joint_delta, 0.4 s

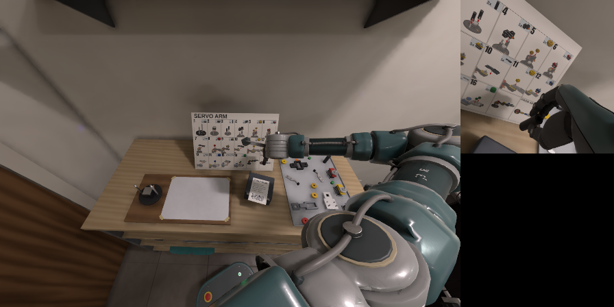R joints 56 87 -82 126 32 -73 101, 416 -390 161, 2 -1 -100, 70 -72 2, 9, tips 15 36 123, 24 61 125, 6 60 125, -10 43 56, -22 42 51. Torso joints 786. Base. Head -29 50. Camera 119 -43 703, 56 -31 -77, -49 -87 0

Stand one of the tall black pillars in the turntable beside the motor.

R578374453546488397501491t501508497i499495499m500497498r500499500l501500501 E500500
